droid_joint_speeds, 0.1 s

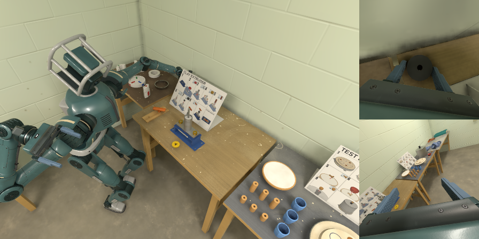R joints 122 126 -30 140 -58 87 37, 177 -377 451, 96 -2 -29, -8 -98 -20, 110. L joints 91 75 -123 51 -66 39 -4, 471 712 17, 42 20 -89, 43 -90 0, 66. Torso joints 329. Base. Camera 638 -721 1022, -12 71 -70, 98 19 2

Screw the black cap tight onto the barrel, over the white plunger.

[0.00, 0.00, 0.00, 0.00, 0.00, 0.00, 0.00, 0.00, 0.00, 0.00, 0.00, 0.00, 0.00, 0.00, 0.00, 0.52, 0.000, 0.000, 0.000, 0.00]
